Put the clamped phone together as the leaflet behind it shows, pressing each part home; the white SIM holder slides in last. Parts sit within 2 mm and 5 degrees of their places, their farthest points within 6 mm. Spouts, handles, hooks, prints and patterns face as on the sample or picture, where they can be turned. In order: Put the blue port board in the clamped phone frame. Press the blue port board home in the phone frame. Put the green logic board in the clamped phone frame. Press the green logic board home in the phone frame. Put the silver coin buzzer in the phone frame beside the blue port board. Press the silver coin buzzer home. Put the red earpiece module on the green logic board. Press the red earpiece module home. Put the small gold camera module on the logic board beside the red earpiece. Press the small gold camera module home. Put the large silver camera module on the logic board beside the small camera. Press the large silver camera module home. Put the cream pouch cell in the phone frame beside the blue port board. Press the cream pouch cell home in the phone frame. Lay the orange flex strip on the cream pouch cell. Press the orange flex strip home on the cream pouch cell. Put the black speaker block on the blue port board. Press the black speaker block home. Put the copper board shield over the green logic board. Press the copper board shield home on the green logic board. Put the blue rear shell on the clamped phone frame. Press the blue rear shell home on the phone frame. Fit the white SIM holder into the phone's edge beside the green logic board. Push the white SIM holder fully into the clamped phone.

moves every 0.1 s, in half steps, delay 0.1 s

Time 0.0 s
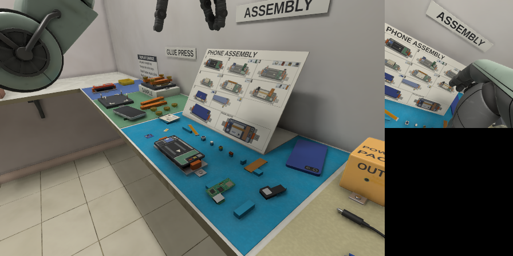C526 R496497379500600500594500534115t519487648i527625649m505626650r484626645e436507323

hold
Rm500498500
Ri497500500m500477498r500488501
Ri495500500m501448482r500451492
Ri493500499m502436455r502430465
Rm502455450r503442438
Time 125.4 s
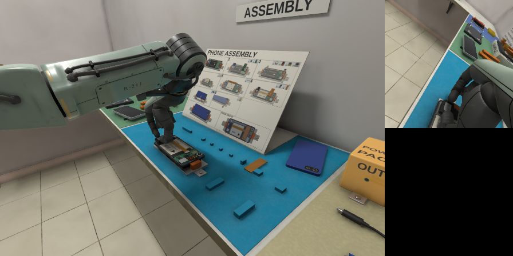C526 R473571375500600500444500583010t522535629i524575631m508554576r486551568e426515301

R500506500500506500500
R500510500500506500500
R500510500500504500500
hold
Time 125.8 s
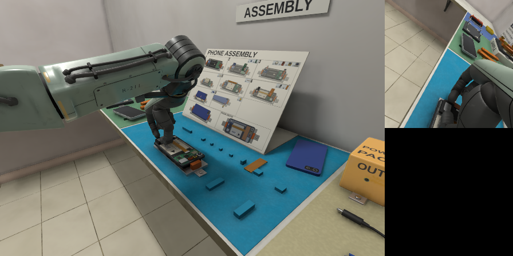C526 R473573375500600500447500585010t522535629i524575631m508554576r486551568e425515300

hold
hold
Rt500503499i501497499r500501500
R500498498t500501500i500499500r500499500
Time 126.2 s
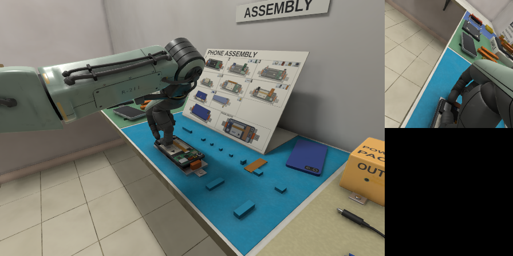C526 R473573375500600500447500585010t522535629i524575631m508554576r486551568e425516300

Rt500499500i500501500r500499500
R502496498r500499500
R502492498t500498500i500502500r500501500
R502488498t500497500i499505500m500499504r500499504
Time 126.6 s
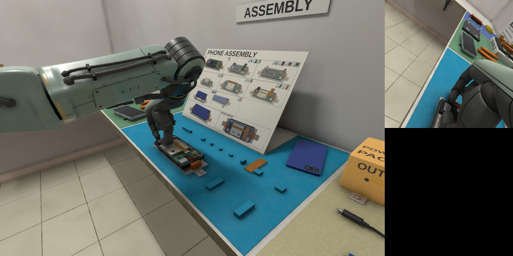C526 R473572374500600500447500585011t522534629i524575631m508554576r486550568e425516300

R500492500t500498500m500499506r500499506
Rm500499508r500499506
Rt500501500m500500507r500499507
Rm500500506r500499506
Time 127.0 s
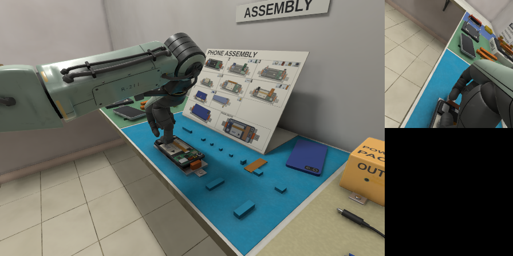C526 R473571374500600500447500585015t522532629i523580631m508552584r487549574e425516300

Rt500502500i500497500m500500505r500500505
Rt500505500i501494500
Rr500500501
Ri501494500
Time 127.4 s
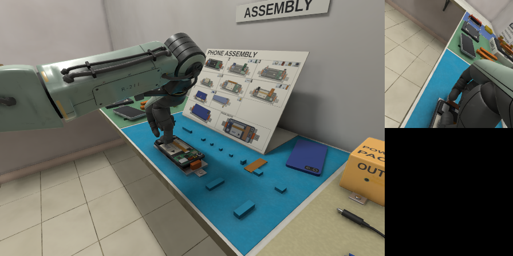C526 R473571374500600500447500585009t522536629i523576631m508552589r487549580e425516300

Ri500494500
Rt500501500i500494500
Rt500502500i501494500
Rt500503499i501494499
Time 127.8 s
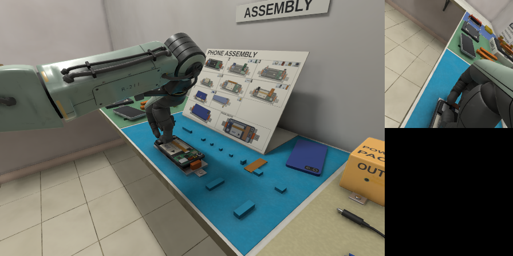C526 R473571374500600500447500585003t522538629i524569631m508552590r487548580e425516300

Rt500504499i501494499
Rt500505500
Rt500504500
Rt500504500
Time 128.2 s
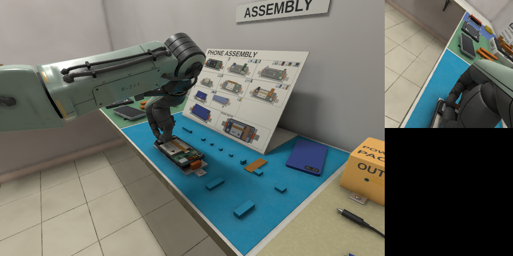C526 R473571374500600500447500585000t522543629i525563631m508552590r487548580e425516300

R502500500t500505500
R502500502
R502500502t500505500
R502500502t500501499i500497499m500500499r500500499
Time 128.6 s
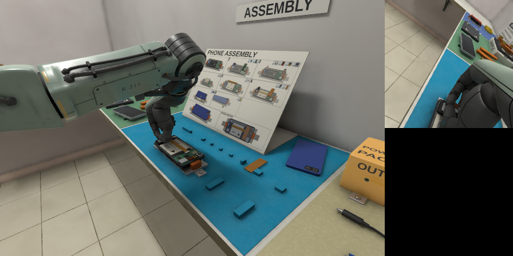C526 R474571375500600500447500585000t522547629i525563631m508552590r487548580e425515300

R504502501t501501499m500500497r500500497
R502502502t501501498m500500496r500500496
R500502500m500500496r500500496
R500508500m500500497r500501497
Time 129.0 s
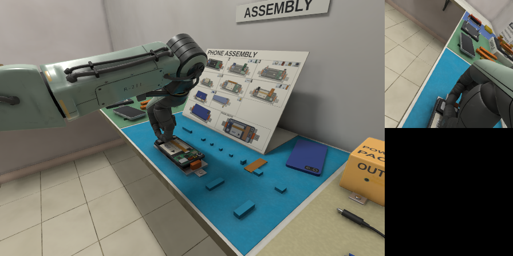C526 R474572375500600500447500585000t522547629i525562631m508552586r487548576e426515301

R500516500m500500497r500501498
R498520502r500501498
R498524500t500503499i500498499r500500499
R498530500500500500500t501506498i501497499m500501498r500500498
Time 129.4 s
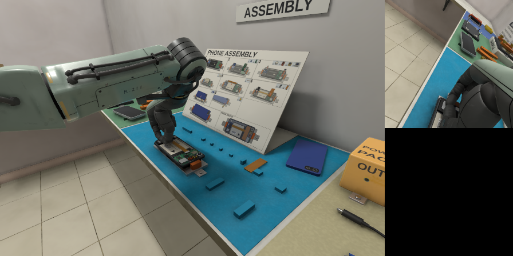C526 R474573375500600500447500585000t522546628i526561629m508552583r487550573e426515301

R498536500t501507498i501496499m500500497r500501497
R498536500m500500496
R498532498m500500496r500501497
R497522496r500501497
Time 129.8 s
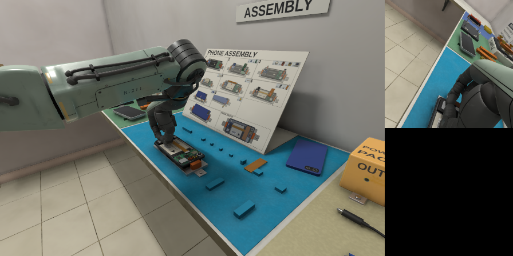C526 R474574376500600501448499585000t523547626i526561627m508553579r487550570e426515301

R499510496m500501498
R499500496
R499492496m500501499
R499490496
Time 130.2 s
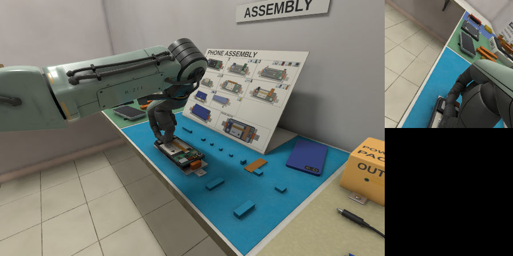C526 R474573375499600500448500585000t522548628i526561629m508554577r486551568e426515301

Rm500500499
hold
hold
hold
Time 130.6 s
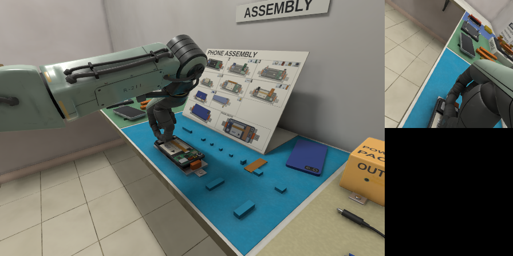C526 R474572375500600500447500585000t522548628i526561630m508554576r486551568e426515301

R504490497500506500500
R511480496500516500500t501503499i500498499m500500502r500500501
R523482491500534500500t500495500i499508501m500499507r500498506
R534492487500550500500t500487500i498516501m500499510r500499506
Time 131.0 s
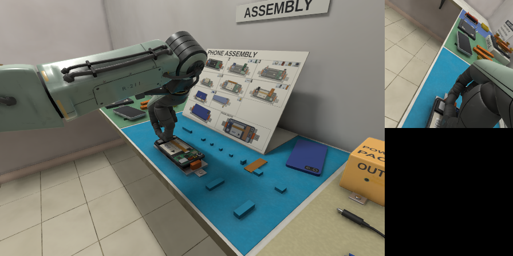C526 R476569374500600500456500590000t522547628i526562630m508554577r486551568e424516299

R539496484500556500500t500487501i498516501m500501509r500497509
R539500484500556500500t500491501i498510500m500500507r500499507
R540500485500558498500
R540502485500558498500i499500500
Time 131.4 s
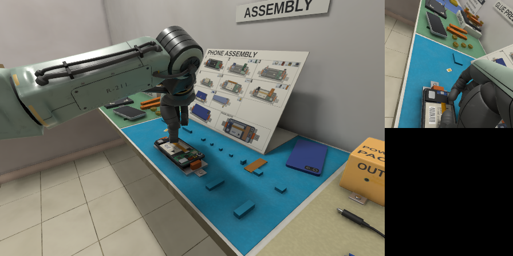C526 R485569371499600500497500600012t522534629i523579631m508553588r487548579e418517294

R540500485502558498500
R539500484502558498500
R540500485500558498500
R540502485500558498500
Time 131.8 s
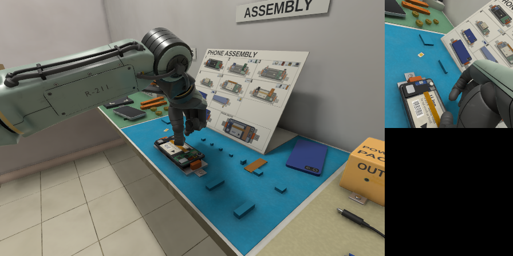C526 R494569367499600500540500591013t522534629i523579631m508553589r487549580e414518291

R540502485500558498500
R540502485500558498500
R540500485500558498500
R538500486498558498500
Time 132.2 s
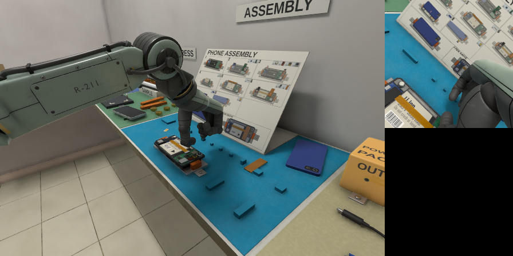C526 R503569364500600501576500565013t522534629i523579631m508553589r487549580e413518291

R540502485498558498500
R540502485500556498500
R540500485500558500500
R540500485498558500500
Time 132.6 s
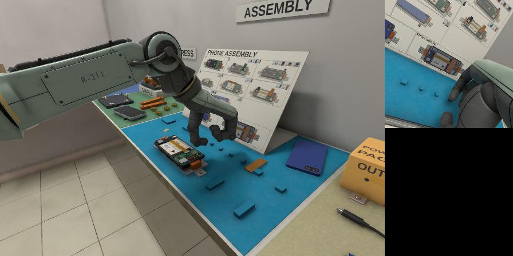C526 R511569360500600501597500526013t522534629i523579631m508553589r487549580e417517295

R542500485498558498500
R540502487498558498500
R540502485498558500500
R540500485498558500500
